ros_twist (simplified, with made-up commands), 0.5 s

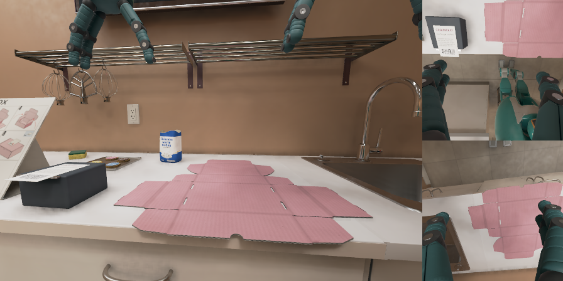R 419 -134 1206, 0 1 -100, 1 100 1, 126, tips 0 -75 146, 12 74 147, -12 74 147. L 487 241 1222, 0 0 -100, 0 -100 0, 126, tips 0 75 145, 12 -74 147, -12 -74 147. Base. Head 8 7. Camera 200 12 1098, 98 13 -12, 13 -99 0

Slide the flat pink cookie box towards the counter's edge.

right_twist: {linear: {x: 0.000, y: 0.000, z: 0.000}, angular: {x: 0.00, y: 0.00, z: 0.00}}
right_gripper: {position: 0.126}
right_thumb: {thumb_x: 0.000, thumb_y: 0.000, thumb_z: 0.000}
right_index: {index_x: 0.000, index_y: 0.000, index_z: 0.000}
right_middle: {middle_x: 0.000, middle_y: 0.000, middle_z: 0.000}
left_twist: {linear: {x: 0.000, y: 0.000, z: 0.000}, angular: {x: 0.00, y: 0.00, z: 0.00}}
left_gripper: {position: 0.126}
left_thumb: {thumb_x: 0.000, thumb_y: 0.000, thumb_z: 0.000}
left_index: {index_x: 0.000, index_y: 0.000, index_z: 0.000}
left_middle: {middle_x: 0.000, middle_y: 0.000, middle_z: 0.000}
cmd_vel: {linear: {x: 0.021, y: -0.126}, angular: {z: 0.071}}
head: {pan: 0.00, tilt: 0.00}
